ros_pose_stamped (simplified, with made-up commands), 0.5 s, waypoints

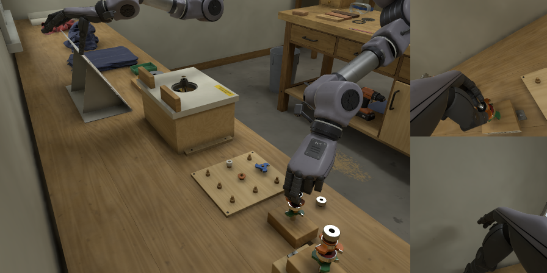R 680 -174 1189, 58 -12 -80, 66 -50 56, 96, tips 15 -12 123, 26 105 124, 5 106 125, -16 106 122, -40 102 103. L 351 528 960, 0 0 -100, -94 -35 0, 21, tips 16 -26 125, 22 -64 125, 5 -61 126, -12 -43 56, -28 -40 51. Base. Camera 795 921 1463, -40 -75 -53, -87 49 -3
right_pose: {position: {x: 0.6798, y: -0.1736, z: 1.1892}, orientation: {x: 0.831, y: 0.459, z: 0.238, w: 0.205}}
right_gripper: {position: 0.0960}
right_thumb: {thumb_x: 0.0150, thumb_y: -0.0121, thumb_z: 0.1231}
right_index: {index_x: 0.0259, index_y: 0.1054, index_z: 0.1244}
right_middle: {middle_x: 0.0050, middle_y: 0.1063, middle_z: 0.1253}
right_ring: {ring_x: -0.0161, ring_y: 0.1062, ring_z: 0.1217}
right_little: {little_x: -0.0397, little_y: 0.1020, little_z: 0.1032}
left_pose: {position: {x: 0.3514, y: 0.5278, z: 0.9605}, orientation: {x: -0.820, y: 0.572, z: -0.001, w: 0.001}}
left_gripper: {position: 0.0214}
left_thumb: {thumb_x: 0.0156, thumb_y: -0.0260, thumb_z: 0.1246}
left_index: {index_x: 0.0220, index_y: -0.0639, index_z: 0.1255}
left_middle: {middle_x: 0.0050, middle_y: -0.0610, middle_z: 0.1261}
left_ring: {ring_x: -0.0118, ring_y: -0.0432, ring_z: 0.0559}
left_little: {little_x: -0.0276, little_y: -0.0397, little_z: 0.0512}
base: {forward: 0.0000, left: 0.0000, turn_left: 0.000}

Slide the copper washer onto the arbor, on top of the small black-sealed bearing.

right_pose: {position: {x: 0.6799, y: -0.1736, z: 1.1893}, orientation: {x: 0.831, y: 0.459, z: 0.238, w: 0.205}}
left_pose: {position: {x: 0.3512, y: 0.5276, z: 0.9882}, orientation: {x: -0.820, y: 0.572, z: -0.001, w: 0.001}}
left_gripper: {position: 0.0314}
left_thumb: {thumb_x: 0.0156, thumb_y: -0.0231, thumb_z: 0.1245}
left_index: {index_x: 0.0220, index_y: -0.0691, index_z: 0.1255}
left_middle: {middle_x: 0.0050, middle_y: -0.0696, middle_z: 0.1257}
left_ring: {ring_x: -0.0118, ring_y: -0.0422, ring_z: 0.0609}
left_little: {little_x: -0.0276, little_y: -0.0387, little_z: 0.0552}
base: {forward: 0.0000, left: -0.0001, turn_left: 0.000}
